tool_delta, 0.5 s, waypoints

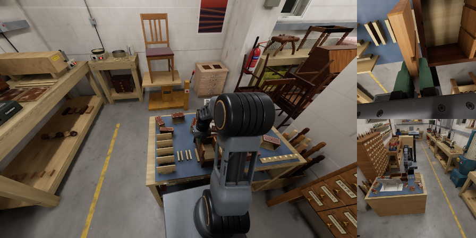R 132 599 426, 1 100 -10, 99 0 14, 12. Base. Head -11 45. Camera 1562, 0 70 71, 100 0 0

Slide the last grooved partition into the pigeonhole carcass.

R497691490499500500488 B500500500
